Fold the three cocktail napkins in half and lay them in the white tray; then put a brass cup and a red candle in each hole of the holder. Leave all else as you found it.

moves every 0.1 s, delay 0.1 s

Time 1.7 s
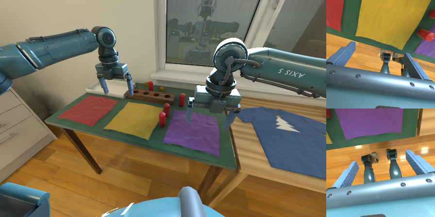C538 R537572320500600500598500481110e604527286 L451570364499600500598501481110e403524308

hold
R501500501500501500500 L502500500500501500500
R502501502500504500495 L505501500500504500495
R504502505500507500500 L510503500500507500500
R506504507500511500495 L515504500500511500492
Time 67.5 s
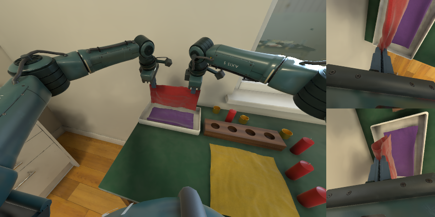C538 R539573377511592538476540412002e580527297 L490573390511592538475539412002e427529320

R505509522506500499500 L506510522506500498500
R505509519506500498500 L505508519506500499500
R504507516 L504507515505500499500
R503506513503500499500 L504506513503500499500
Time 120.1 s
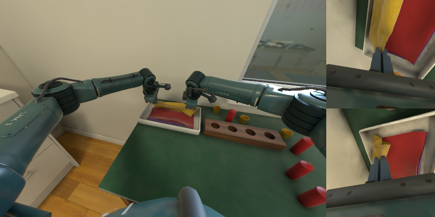C538 R539598378512589543476545414002e582540298 L491601393512589543476545414002e426546320

R499503497 L499501496
R499505494 L498502494
R498506492 L497503491501500500500
R497506491501500500500e506499498 L496504490
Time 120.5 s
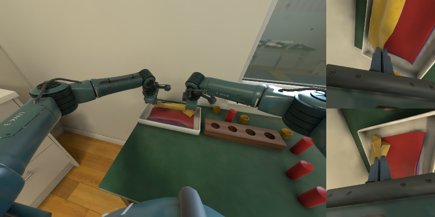C538 R539600376512589544476545414002e583540298 L490602391512589544476546414002e424546320

R497506490e506499498 L497504489
R498506490e505499498 L497504490501500500500
R498507491 L497504489
R498506492501500500500 L497504490
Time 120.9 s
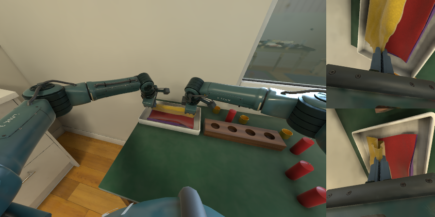C538 R537603372512589544476546414002e585540297 L489604386512588545476547415002e420547318

R498507491 L497505490501500499500
R497508490 L497505490
R497507491 L497505490
R498507491501500499500 L497505491
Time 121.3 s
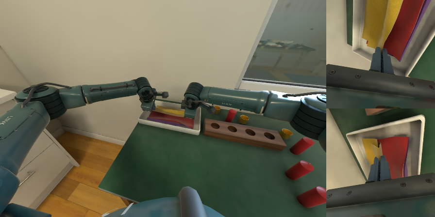C538 R536605369512588545476547415002e586541296 L487605382513588546476548416002e416548317

R498507491 L498506491501500500500
R498507491501500500500 L497506491e493499497
R497507492501500500500 L497507490
R498508492 L498507491501500500500
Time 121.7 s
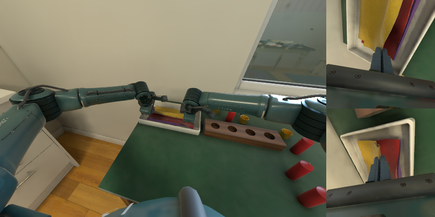C538 R535608365513588546476548416002e587543296 L486608378513587547476549416002e414548316

R498508492501500500500 L498508492
R499506494 L498506494501500500500
R499504496501500500500 L499503496
R499503498 L499502497
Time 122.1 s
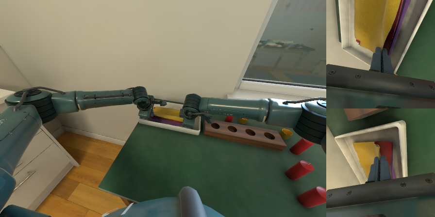C538 R535611362513587548477549416002e588544296 L486611375513587548476550417002e412549315

hold
hold
hold
R500500500500500499517 L500500501500500500516
hold
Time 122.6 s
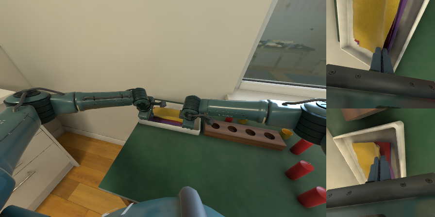C538 R534612362513587548477550416002e588544296 L485611374513587548476550417002e412549315

R500499500500500500500
hold
R500500500
hold
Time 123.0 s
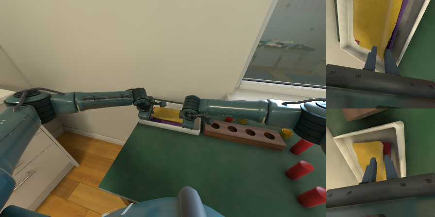C538 R534612362513587548477550416019e588544296 L485611375513587548476550417018e412549315

hold
R500499499 L500499499
R499497497 L500497497
R499494494499501500500 L499493495499500500500
R498491491 L498490493498500500500
R497489491498500500500 L497488492498500501500
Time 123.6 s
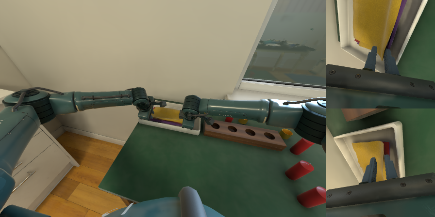C538 R534610360513587547476549416019e589543295 L485609373513587547476549416018e411548314

R497488491497500500500 L498488492497500501500
R497487492497500501500 L498488493497501501500
R498487492497500501500 L498488493496500501503
R498487492496500501500 L498488492496500501500
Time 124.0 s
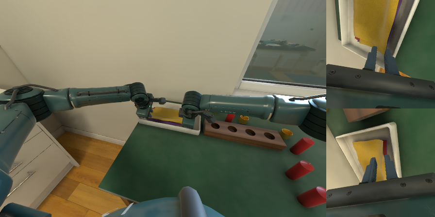C538 R533606357513589545476546415019e589540295 L484605370513589545476546415018e410546314

R498487492496500501503 L499488493496500501500
R498487492496500501500 L498488493497500501500
R498487493496500501500 L498488493497500501500
R498488494497500501500 L498490494497500501500
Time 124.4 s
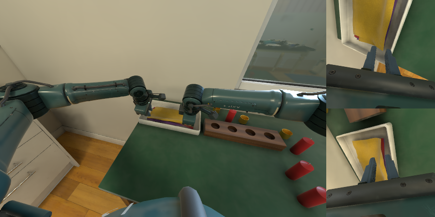C538 R532599353511591539475541412022e590537295 L483599367511591539475541412021e409543314

R499492496497500501500 L499492496497500500500
R500496497 L500495498498500500500
R500498499
hold
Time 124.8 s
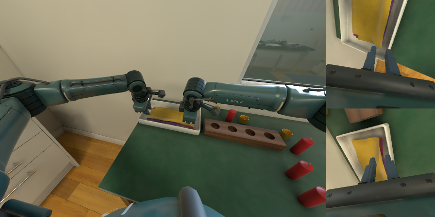C538 R532597352510593536475538411022e591536295 L483596365511593536475538411021e409542314

hold
R500500500500500500503
R503499501500498499500
R507496501499495498509
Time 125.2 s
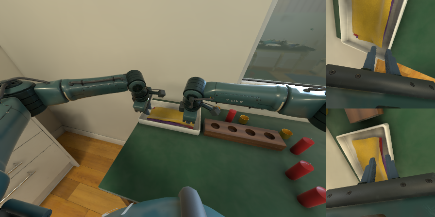C538 R532596351510593536475538411025e591536294 L483596365510593536475538411021e409542314

R512493501499492497500
R516491502498489496510
R521489503498486495500
R524487503498484495510
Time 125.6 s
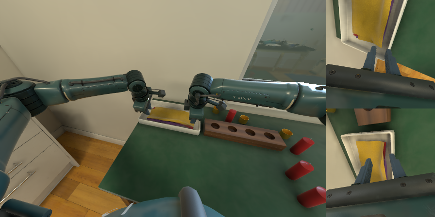C538 R537593352510593535489536408042e594534293 L483596365510593536475538411021e409542314

R526486502497483494500
R526486503497483494510
R526487503497483494500
R527488503497483494507
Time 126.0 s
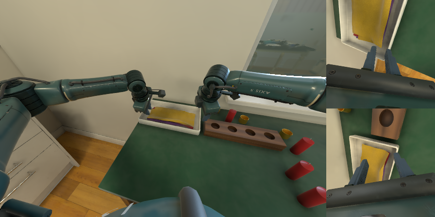C538 R549587353509594534517532407060e602530287 L483596365510593536475538411021e409542314

R528490504497483494500
R529492505498482494500
R531495505498482494500
R533498505498483494500
